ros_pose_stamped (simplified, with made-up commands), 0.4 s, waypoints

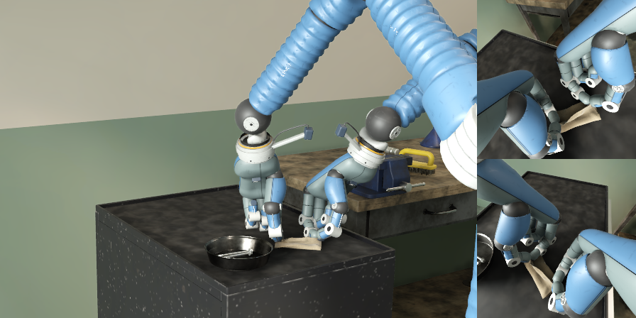R 594 178 12, -29 38 -88, 95 0 -31, 0, tips 29 61 177, 34 82 179, 11 70 109, -18 66 97. L 636 272 12, -37 8 -93, -79 50 36, 0, tips 29 -63 176, 33 -85 179, 11 -70 110, -19 -66 97. Camera -812 1315 618, 82 -53 -22, -54 -84 2
right_pose: {position: {x: 0.5938, y: 0.1781, z: 0.0125}, orientation: {x: -0.707, y: -0.663, z: -0.026, w: 0.244}}
right_gripper: {position: 0.0000}
right_thumb: {thumb_x: 0.0293, thumb_y: 0.0611, thumb_z: 0.1766}
right_index: {index_x: 0.0338, index_y: 0.0824, index_z: 0.1790}
right_middle: {middle_x: 0.0114, middle_y: 0.0704, middle_z: 0.1089}
right_ring: {ring_x: -0.0184, ring_y: 0.0659, ring_z: 0.0975}
left_pose: {position: {x: 0.6361, y: 0.2716, z: 0.0122}, orientation: {x: 0.486, y: -0.853, z: -0.127, w: 0.143}}
left_gripper: {position: 0.0000}
left_thumb: {thumb_x: 0.0293, thumb_y: -0.0626, thumb_z: 0.1763}
left_index: {index_x: 0.0335, index_y: -0.0847, index_z: 0.1789}
left_middle: {middle_x: 0.0106, middle_y: -0.0703, middle_z: 0.1095}
left_ring: {ring_x: -0.0185, ring_y: -0.0658, ring_z: 0.0973}

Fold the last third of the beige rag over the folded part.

right_pose: {position: {x: 0.5937, y: 0.1779, z: 0.0125}, orientation: {x: -0.707, y: -0.663, z: -0.026, w: 0.244}}
right_thumb: {thumb_x: 0.0296, thumb_y: 0.0645, thumb_z: 0.1749}
right_index: {index_x: 0.0338, index_y: 0.0795, index_z: 0.1776}
right_middle: {middle_x: 0.0114, middle_y: 0.0705, middle_z: 0.1092}
right_ring: {ring_x: -0.0185, ring_y: 0.0659, ring_z: 0.0970}
left_pose: {position: {x: 0.6370, y: 0.2708, z: 0.0109}, orientation: {x: 0.486, y: -0.853, z: -0.127, w: 0.144}}
left_thumb: {thumb_x: 0.0294, thumb_y: -0.0648, thumb_z: 0.1752}
left_index: {index_x: 0.0338, index_y: -0.0818, index_z: 0.1777}
left_middle: {middle_x: 0.0104, middle_y: -0.0705, middle_z: 0.1099}
left_ring: {ring_x: -0.0186, ring_y: -0.0662, ring_z: 0.0970}
